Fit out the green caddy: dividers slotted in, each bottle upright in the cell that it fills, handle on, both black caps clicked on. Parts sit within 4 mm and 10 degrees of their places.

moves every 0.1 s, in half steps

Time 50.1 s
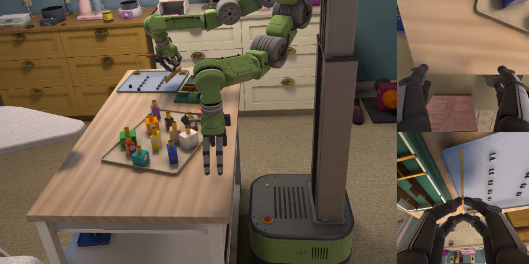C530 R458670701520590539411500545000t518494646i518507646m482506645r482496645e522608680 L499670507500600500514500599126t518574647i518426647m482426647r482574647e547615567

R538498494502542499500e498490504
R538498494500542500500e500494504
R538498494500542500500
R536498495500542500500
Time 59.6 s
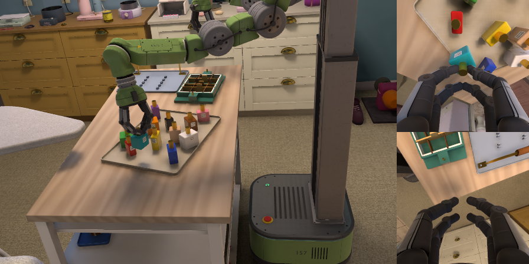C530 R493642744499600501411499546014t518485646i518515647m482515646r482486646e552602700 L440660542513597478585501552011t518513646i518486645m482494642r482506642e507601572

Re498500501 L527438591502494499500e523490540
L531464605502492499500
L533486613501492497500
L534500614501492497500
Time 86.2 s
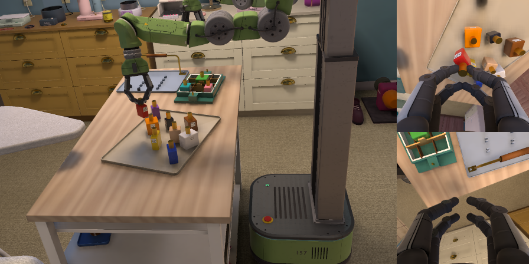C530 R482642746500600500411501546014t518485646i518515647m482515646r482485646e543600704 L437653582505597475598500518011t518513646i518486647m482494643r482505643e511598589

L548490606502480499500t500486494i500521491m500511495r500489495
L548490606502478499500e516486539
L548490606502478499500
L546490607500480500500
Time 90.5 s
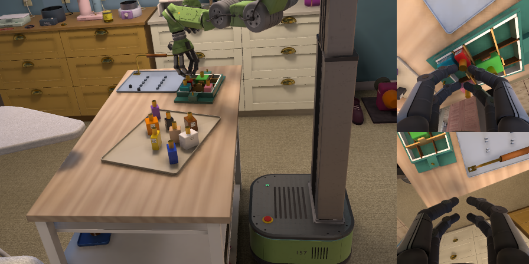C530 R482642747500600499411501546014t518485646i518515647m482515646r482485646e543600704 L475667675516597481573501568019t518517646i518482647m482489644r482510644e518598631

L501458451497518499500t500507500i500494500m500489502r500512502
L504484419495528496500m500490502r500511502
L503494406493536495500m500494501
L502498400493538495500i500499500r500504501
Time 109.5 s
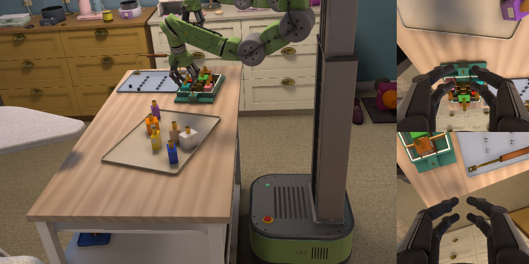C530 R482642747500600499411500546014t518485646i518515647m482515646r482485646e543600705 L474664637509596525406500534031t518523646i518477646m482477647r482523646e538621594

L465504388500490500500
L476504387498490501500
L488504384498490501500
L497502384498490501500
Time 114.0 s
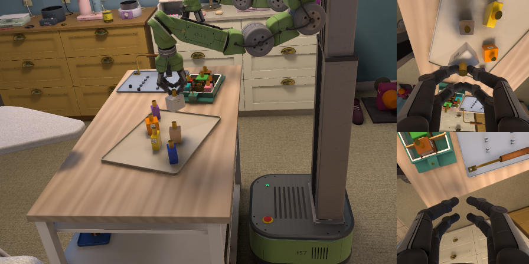C530 R482642746500600500411500546014t518485646i518515647m482515646r482485646e543601705 L466649590500597525400500500011t518513646i518486646m482495643r482506643e540609582

L489494604503486501500
L495494595501486502500
L502496598500484500500
L508496609500484500500
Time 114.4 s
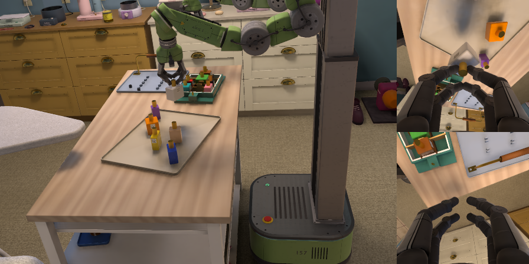C530 R482642746500600500411501546014t518485646i518515647m482515646r482485646e543601705 L464648614497597525401500487011t518513646i518486646m482495643r482506643e539609587

L511494614503484501500
L514494617503482501500
L517494617502482499500
L519494616500482500500
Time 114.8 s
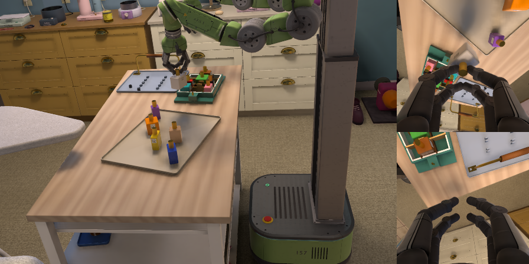C530 R482642746500600500411500546014t518485646i518515647m482515646r482485646e543601705 L466648635494597525403500477011t518513646i518486646m482495643r482506643e539609593

L519492616501484502500
L519492616501484502500
L519492616503482501500
L520494613502482499500
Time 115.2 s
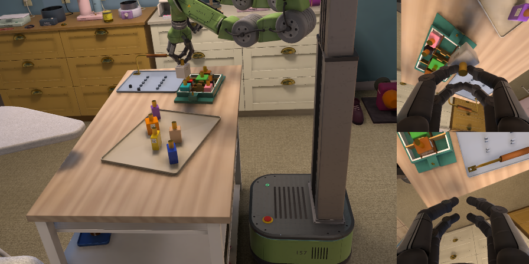C530 R482642746500600500411500546014t518485646i518515647m482515646r482485646e543601705 L469647662491597523407500463011t518513646i518486646m482495643r482506643e536607602

L520494613502482499500
L519494616501482502500
L520498613501484502500
L518506603503484501500
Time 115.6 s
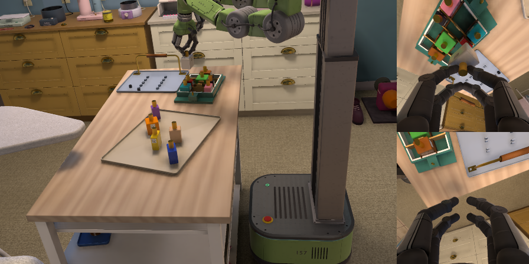C530 R482642747500600500411500546014t518485646i518515647m482515646r482485646e543601705 L472647683488597522412500453011t518513646i518487646m482495643r482506643e532603615

L512530565
L505554525
L500568500
L499562494
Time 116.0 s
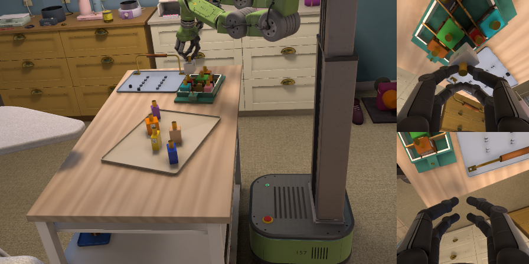C530 R482642746500600500411500546014t518485646i518515647m482515646r482485646e543601704 L474658693487597522414500450011t518513646i518486646m482495643r482506643e531605620

L500538493500498500500
hold
L502498499
hold
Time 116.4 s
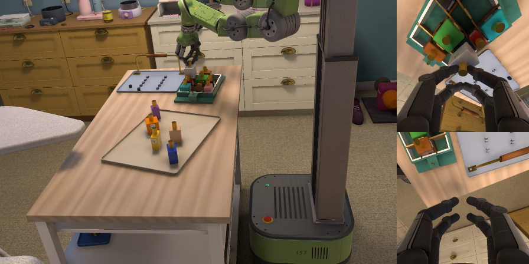C530 R482642747500600499411501546014t518485646i518515647m482515646r482485646e543601704 L473661692487597522414500449011t518513646i518486646m482495643r482506643e532607620

L501500497
L502516496
L502536496
L502550496500498500500
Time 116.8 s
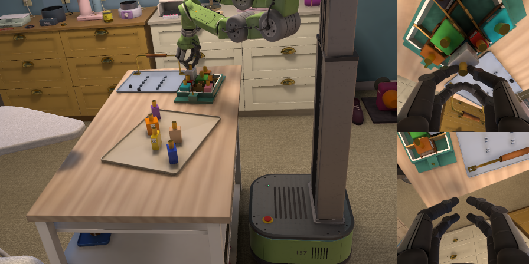C530 R482642746500600500411500546014t518485646i518515647m482515646r482485646e543601704 L474665692487597522414500449011t518513646i518486646m482495643r482506643e532608620

L501550497
L501532497
hold
L502498496
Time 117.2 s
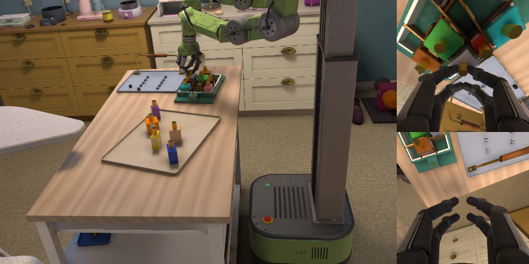C530 R482642747500600500411501546014t518485646i518515647m482515646r482485646e543601704 L473672692487597522415500448011t518513646i518486646m482495643r482506643e532611620

hold
Lt500488495i500516493m500510495r500490495
L502498499t500496499i500506499m500503499r500496499
Lt500501500i500499500m500499500r500501500
L502498499t500501500i500499500m500499500r500501500
L501492497t500502500i500498500m500499500r500502500
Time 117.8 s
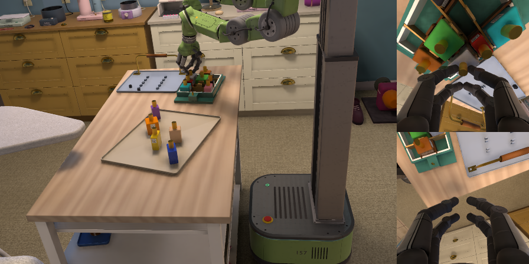C530 R482642747500600500411501546014t518485646i518515647m482515646r482485646e543601704 L473672692487597522415500448015t518515646i518485646m482494643r482508644e532611620

L501466497t500502500i500498500m500498500r500502500
L500442493t500506500i500494500m500492501r500507501
L490448467500494500500t500506500i500493500m500487502r500511502
L477472432500486500500t500505500m500487502r500511502
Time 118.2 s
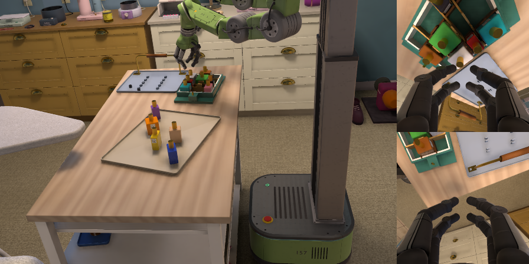C530 R482642747500600499411501546014t518485646i518515647m482515646r482485646e543601704 L473664690487597522415500447024t518520646i518480646m482487644r482514644e532609618

L467490408500480500500t500503500m500490502r500509502
L463496397500478500500
L462502395500478500500m500497501r500503501e507518452
L462504395498478501500e507516457
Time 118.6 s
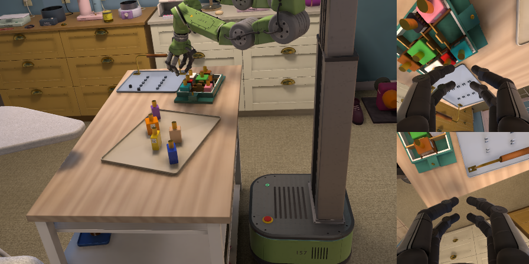C530 R482642746500600499411501546014t518485646i518515647m482515646r482485646e543601705 L464663668483597520425501434030t518523646i518477646m482478646r482522646e534611608

L462504395498478501500r500501500e506512459
L462502395498478501500e506508462
L464504394500478500500m500499500e502508464
L461502393500478500500e500506468
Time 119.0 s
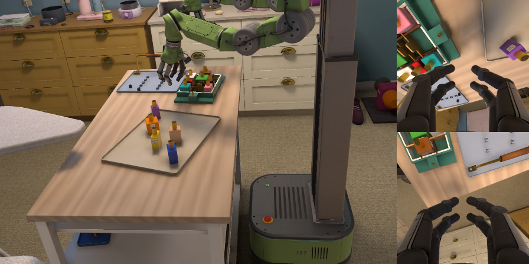C530 R482642747500600499411501546014t518485646i518515647m482515646r482485646e543601705 L457664649481597517435500424030t518523646i518477646m482477646r482523646e536614600

L461502393498478501500e497504471
L462504395498478501500e496504472
L463504397498478501500e492502474
L463504397498478501500e489502477
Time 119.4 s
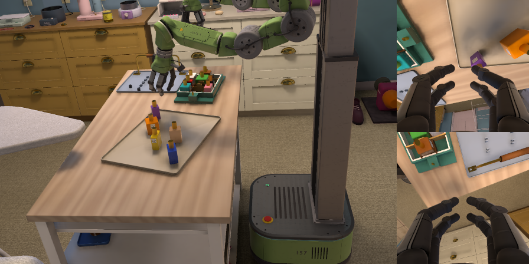C530 R482642746500600499411500546014t518485646i518515647m482515646r482485646e543601705 L449665627478597514447500415030t518523646i518477646m482477646r482523646e535614594

L463504397498478501500e485500479
L464504398498478501500e482500478
L465504404498480501500e481500479
L467506411498482501500
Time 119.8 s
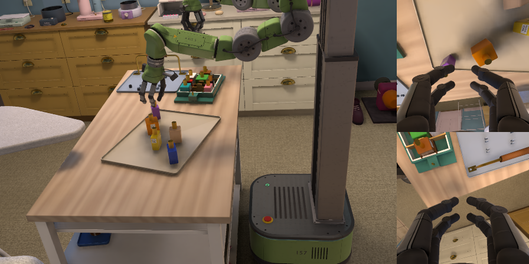C530 R482642746500600500411500546014t518485646i518515647m482515646r482485646e543601705 L441666605476597510462500407030t518523646i518477646m482476646r482523646e532614589

L471508422500484500500
L479512436500486500500
L490508462
hold
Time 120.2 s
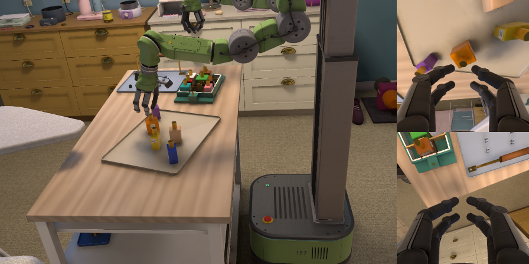C530 R482642746500600500411500546014t518485646i518515647m482515646r482485646e543601705 L437668593476597508469500405030t518523646i518477646m482476646r482523646e529614586

hold
hold
hold
L500514500501496502500t500498500i500502500m500502500r500498500
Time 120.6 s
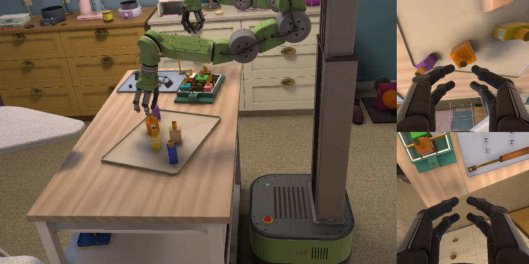C530 R482642746500600500411500546014t518485646i518515647m482515646r482485646e543601705 L437668594476597508469500405030t518523646i518477646m482476646r482523646e529614586

L500526500t500492500i500508500m500508500r500492500
L502534499500496500500t500489500i500511500m500511500r500488500
L502530499t500497500i500502500m500503500r500498500
L502522499t500495498i500508497m500508497r500492497
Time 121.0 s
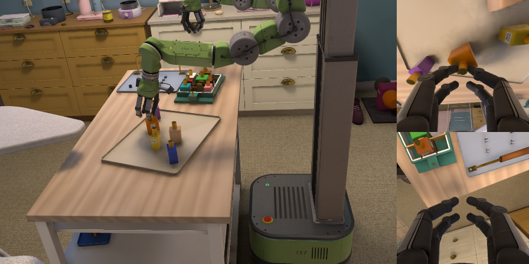C530 R482642746500600500411500546014t518485646i518515647m482515646r482485646e543601705 L437675594475597507472500404016t518516646i518484646m482484646r482516646e529616586

Lt500491496i500514494m500514494r500487494
Lt500484493i500523490m500523490r500477490
Lm500518492r500482492
Lm500512494r500487494
hold
Lt500485494
L501496497
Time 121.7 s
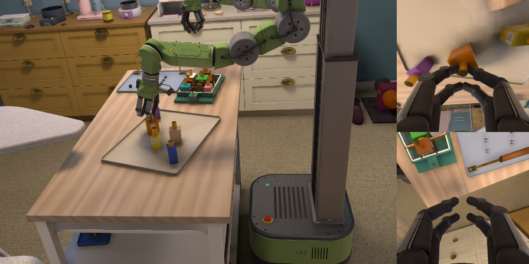C530 R482642746500600500411500546014t518485646i518515647m482515646r482485646e543601705 L436675594475597507472500404011t518513645i518487645m482494642r482505642e529617586

hold
hold
hold
L508462509500496500500
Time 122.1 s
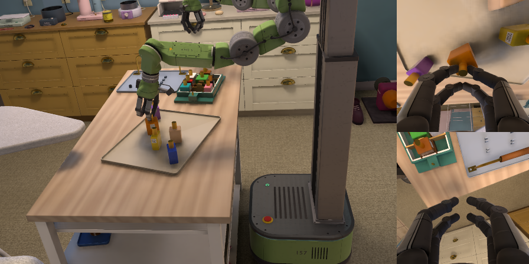C530 R482642746500600500411500546014t518485646i518515647m482515646r482485646e543601705 L436675594475597507472500404011t518513646i518486645m482494642r482505642e529617586

L517428520500490500500
L532416544498480501500
L548432567500470500500
L556452581500464500500
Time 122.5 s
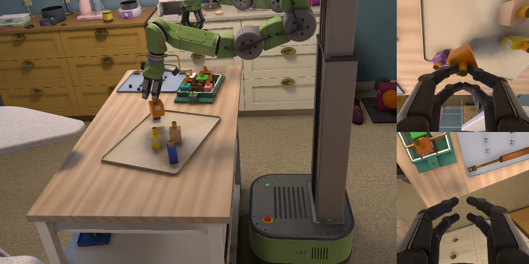C530 R482642746500600500411501546014t518485646i518515647m482515646r482485646e543601705 L443660604473596503488500401011t518513646i518486645m482494642r482505642e534613589

L558472584502462499500
L559486586501460497500
L556492585501460497500
L557496587500460500500
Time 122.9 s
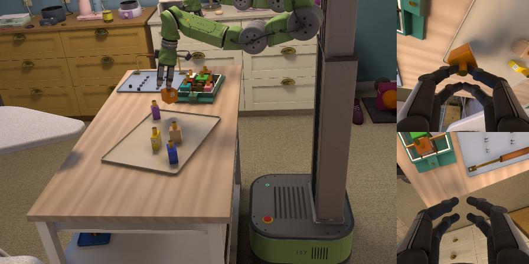C530 R482642746500600500411501546014t518485646i518515647m482515646r482485646e543601705 L453657619474596496512499401011t518513646i518486645m482494642r482505642e540610593

L559496586500460500500
L561496585502460499500
L560494583502460499500
L557496582502460499500
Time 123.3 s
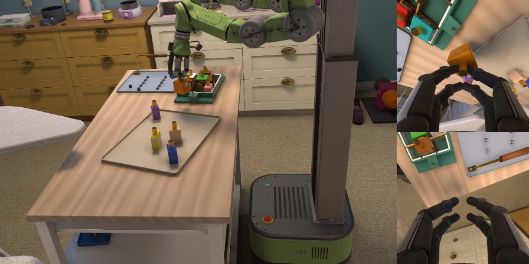C530 R482642746500600500411500546014t518485646i518515647m482515646r482485646e543601705 L466657639476596488543499410011t518513646i518486645m482494642r482505642e542607599

L555498583502460499500
L557502582502460499500
L555506579502462499500
L545516566502468499500
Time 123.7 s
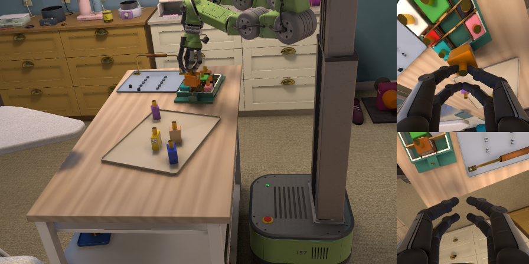C530 R482642747500600500411500546014t518485646i518515647m482515646r482485646e543601705 L477658656480596482565499424011t518513646i518486645m482494642r482505642e541603608

L534524547502476499500
L520518523502486499500
L508506507
hold
